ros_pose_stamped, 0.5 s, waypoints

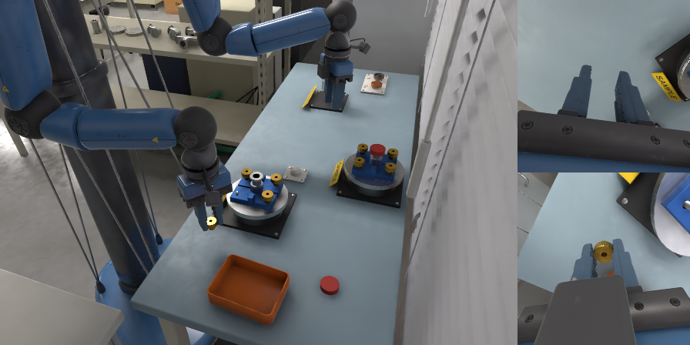R 331 -177 65, 1 -1 -100, 64 77 0, 24. L 479 287 130, 0 0 -100, 64 -77 0, 31. Base. Camera 654 -668 643, -31 72 -62, 93 36 -4
right_pose: {position: {x: 0.3314, y: -0.1767, z: 0.0651}, orientation: {x: 0.339, y: 0.941, z: -0.001, w: 0.005}}
right_gripper: {position: 0.0236}
left_pose: {position: {x: 0.4790, y: 0.2867, z: 0.1295}, orientation: {x: 0.941, y: 0.340, z: 0.002, w: 0.001}}
left_gripper: {position: 0.0314}
base: {forward: 0.0000, left: 0.0000, turn_left: 0.000}

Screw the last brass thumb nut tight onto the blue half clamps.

right_pose: {position: {x: 0.3504, y: -0.0922, z: 0.1269}, orientation: {x: -0.081, y: 0.997, z: -0.002, w: 0.002}}
right_gripper: {position: 0.0000}
left_pose: {position: {x: 0.4791, y: 0.2868, z: 0.1296}, orientation: {x: 0.941, y: 0.340, z: 0.002, w: 0.001}}
base: {forward: -0.0001, left: 0.0001, turn_left: 0.000}
